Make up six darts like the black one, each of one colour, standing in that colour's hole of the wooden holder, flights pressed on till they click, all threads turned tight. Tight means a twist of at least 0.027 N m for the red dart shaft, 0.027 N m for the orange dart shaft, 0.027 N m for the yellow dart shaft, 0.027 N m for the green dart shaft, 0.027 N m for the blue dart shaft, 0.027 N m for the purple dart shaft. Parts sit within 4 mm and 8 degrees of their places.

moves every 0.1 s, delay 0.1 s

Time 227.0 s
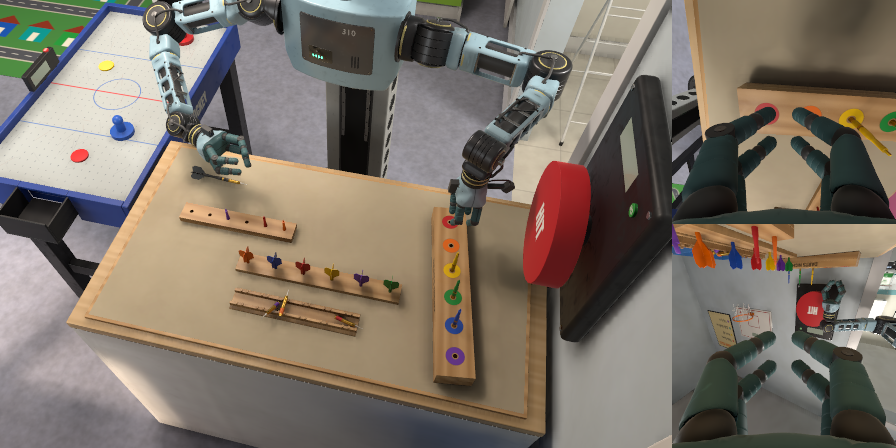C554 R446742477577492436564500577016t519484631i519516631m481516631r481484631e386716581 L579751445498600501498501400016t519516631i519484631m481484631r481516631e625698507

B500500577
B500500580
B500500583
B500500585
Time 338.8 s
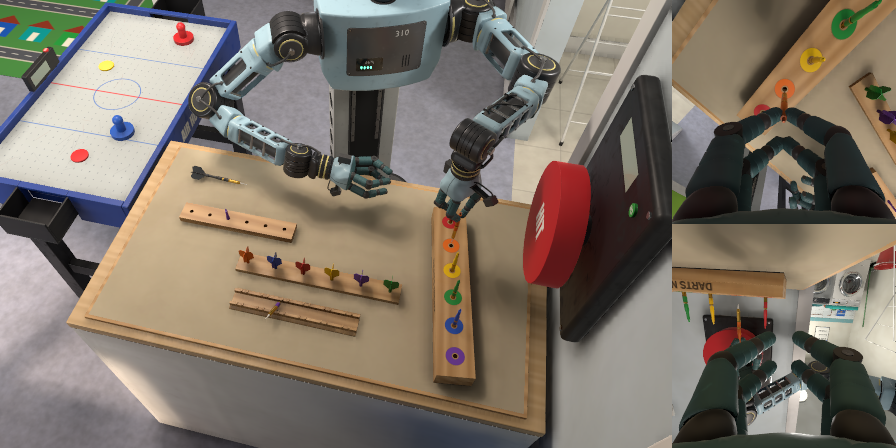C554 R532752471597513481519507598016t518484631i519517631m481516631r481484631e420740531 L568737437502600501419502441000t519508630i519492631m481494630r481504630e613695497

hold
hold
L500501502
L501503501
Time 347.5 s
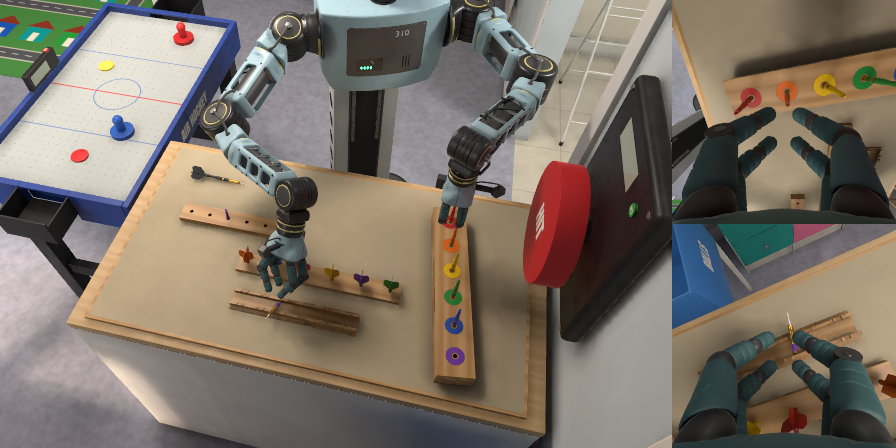C554 R470757398476584451416508554017t518483631i519516631m481517631r481484631e439719488 L567740436501600501475501403016t518516631i519484631m481484631r481515631e612694497

R492507486504496515500
L500499502
hold
R502501502500499501500
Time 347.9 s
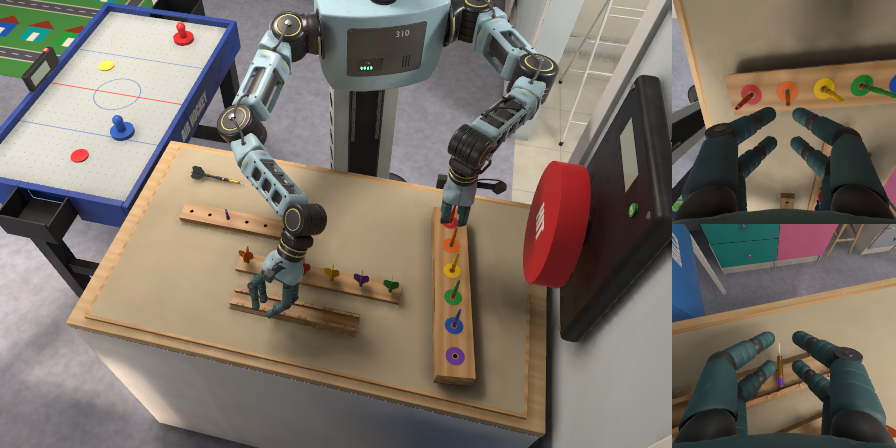C554 R464760391460580455414485549017t518483631i519516631m481517631r481484631e449717483 L567739436501600501481501402016t518516631i519484631m481484631r481515631e612694497

hold
hold
hold
hold
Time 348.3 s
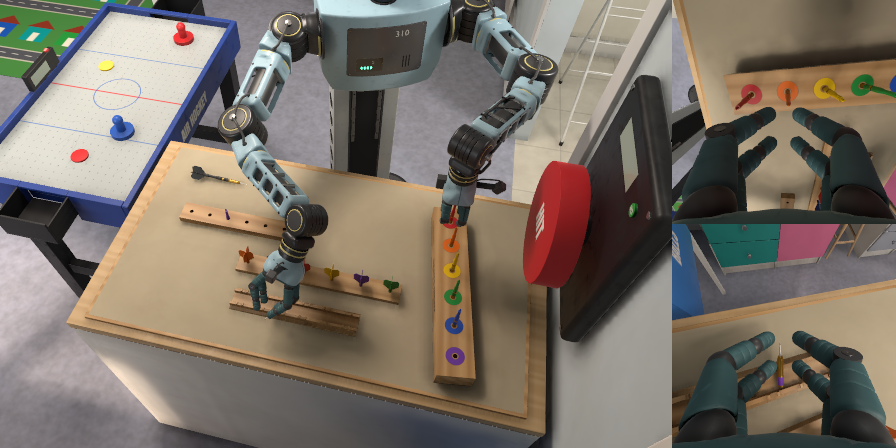C554 R465760391460579454414484549017t518483631i519516631m481517631r481484631e449718483 L567739436501600501480501402016t518516631i519484631m481484631r481515631e612694497

R501503501
R501508500
R500515499500499500500
R500519499
R500518499
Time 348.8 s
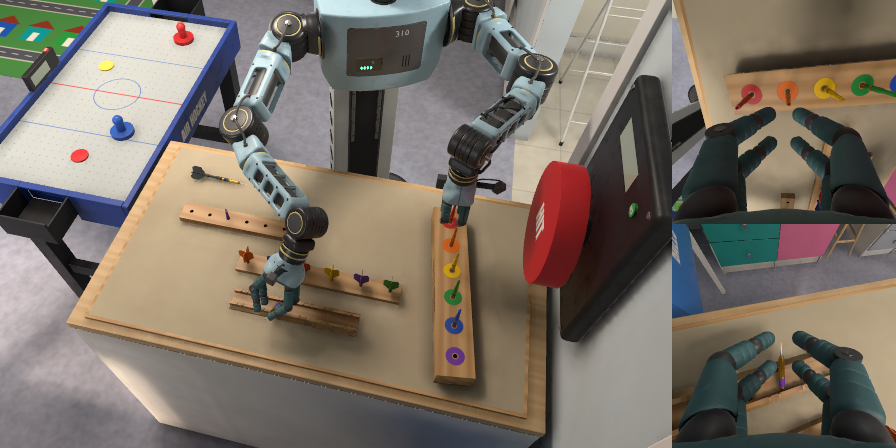C554 R465763390460579454414484548017t518483631i519516631m481517631r481484631e449718483 L567739436501600501480501402016t518516631i519484631m481484631r481515631e612694497

R500514500499499500500
R500508501
hold
R500500501
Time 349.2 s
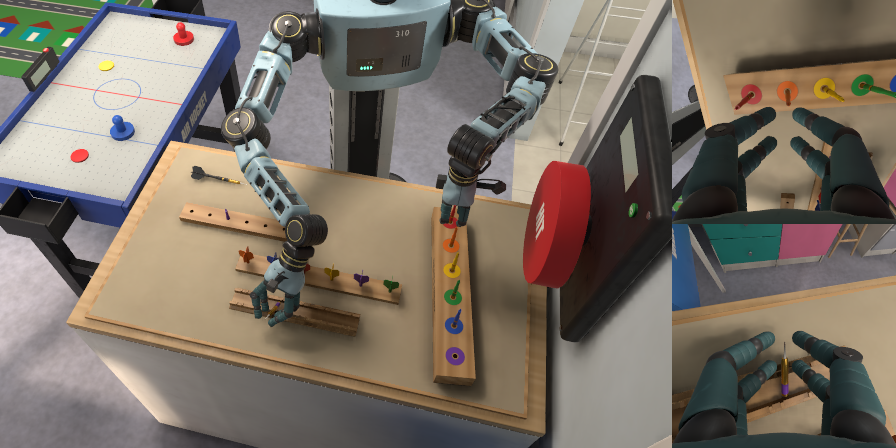C554 R465769390460579454413484548017t518483631i519516631m481517631r481484631e450720483 L567739436501600501480501402016t518516631i519484631m481484631r481515631e612694497

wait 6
R500499501
R499499501
hold
hold
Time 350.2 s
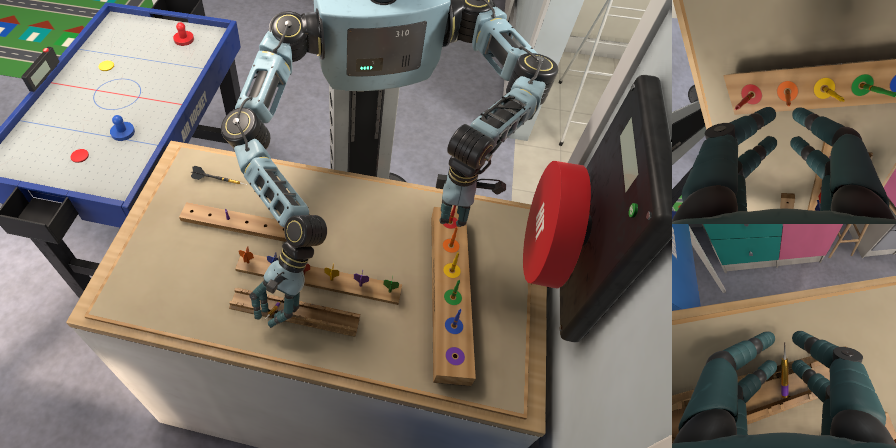C554 R464769390460579453413484547017t518483631i519516631m481517631r481484631e450720483 L567739436501600501480501402016t518516631i519484631m481484631r481515631e612694497

hold
Rt500505500i500494500m500495500r500505500
hold
Rt500505500m500495500r500505500
Rt500505500i500494500m500495500r500505500
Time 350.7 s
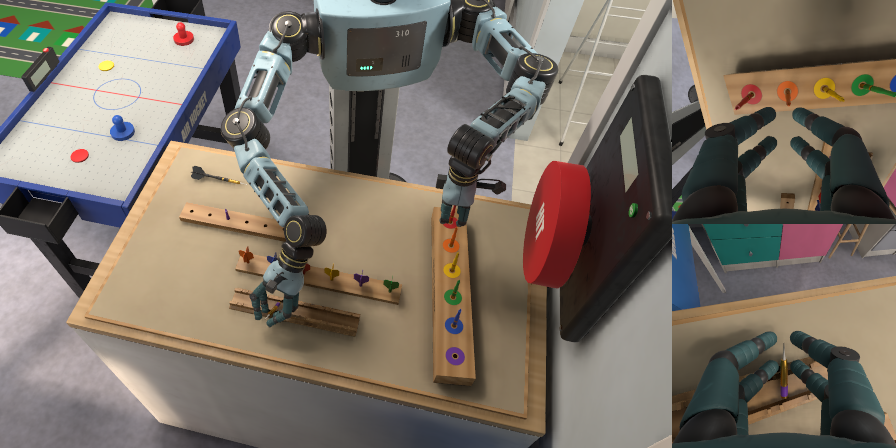C554 R464769390460579453413484547010t518486631i519513631m481514631r481487631e450720483 L567739436501600501480501402016t518516631i519484631m481484631r481515631e612694497

Rt500505500i500494500m500495500r500505500
Rt500505500i500494500m500499500r500501500
Rt500505500
Rt500503498i500494497m500492497r500508497
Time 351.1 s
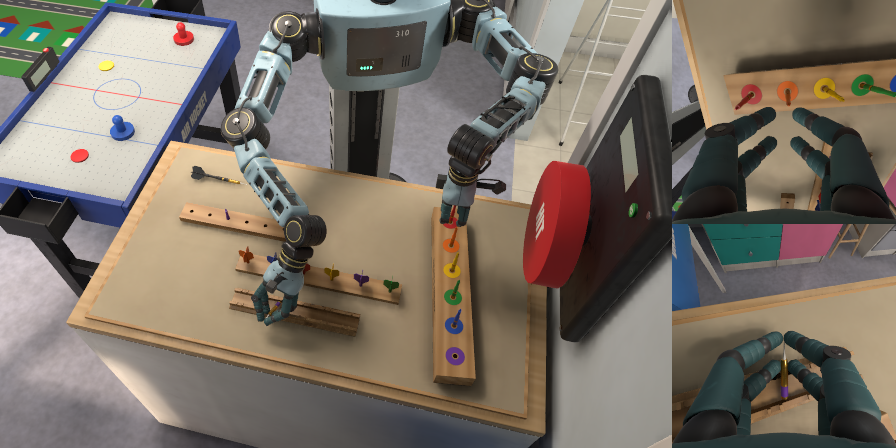C554 R464769390460579453413484547000t518492631i519507631m481512632r481489632e450720483 L567739436501600501480501402016t518516631i519484631m481484631r481515631e612694497

Rt500508495i500487492m500483492r500516492
Rt500502498i500495497m500492497r500508497
Rt500501499i500497498m500494498r500506498
hold
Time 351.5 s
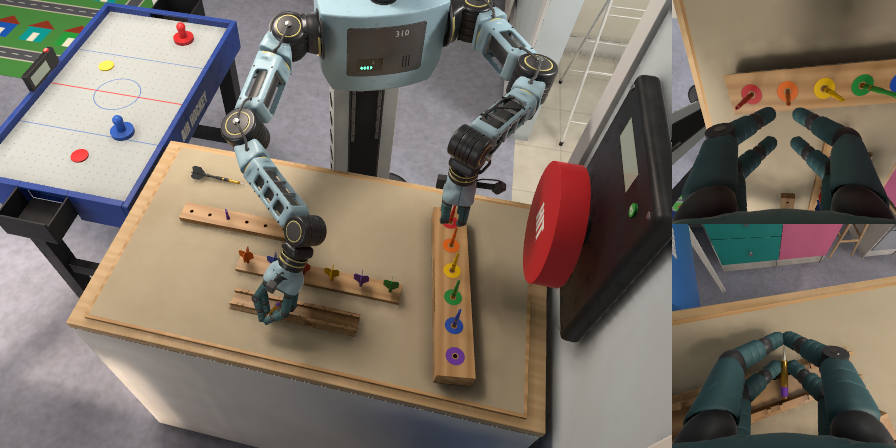C554 R464769390460579453413484547000t518493630i519505630m481510631r481490631e450720483 L567739436501600501480501402016t518516631i519484631m481484631r481515631e612694497

hold
R501496501
R501491501
R501482501
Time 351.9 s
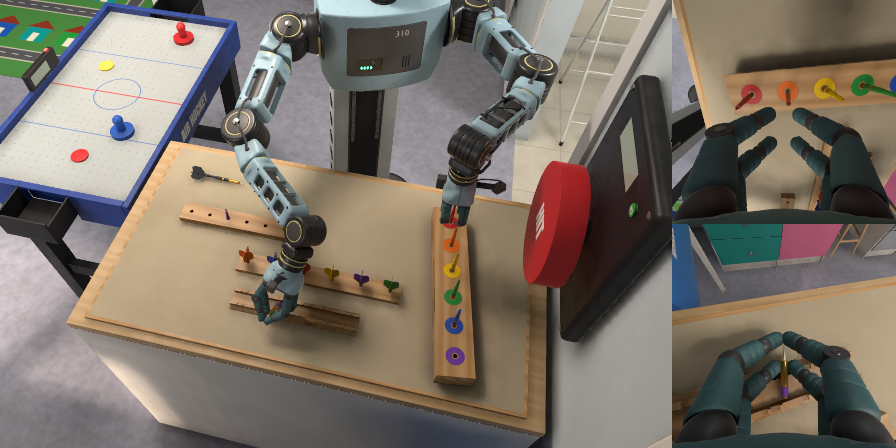C554 R464769390460579453413484547000t518493630i519506630m481511632r481490632e450720483 L567739436501600501480501402016t518516631i519484631m481484631r481515631e612694497

R500474502
R500467502
R500463502
R500467501
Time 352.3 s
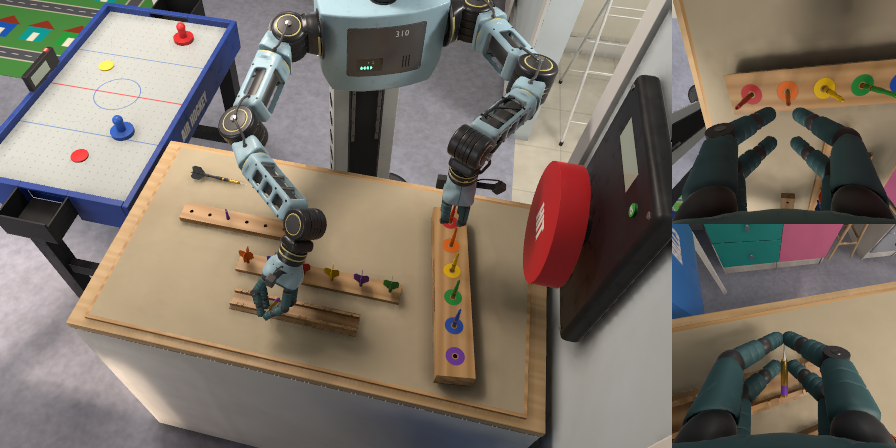C554 R464761390460579453413485547000t518493630i519506630m481511632r481490632e449718483 L567739436501600501480501402016t518516631i519484631m481484631r481515631e612694497

R501474501
R501485501
hold
hold
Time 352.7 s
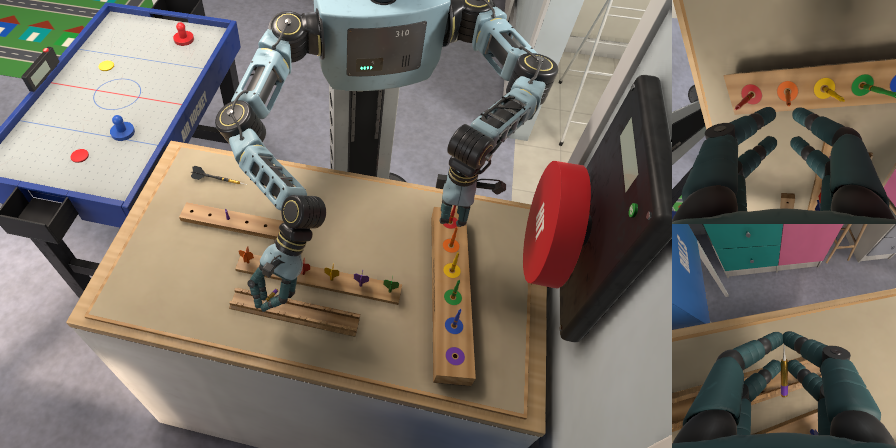C554 R464752390460579453413485547000t518493630i519506630m481511632r481490632e448714482 L567739436501600501480501402016t518516631i519484631m481484631r481515631e612694497

hold
hold
R507498507498502494500
R515498515496503487500
R528498527493506476500
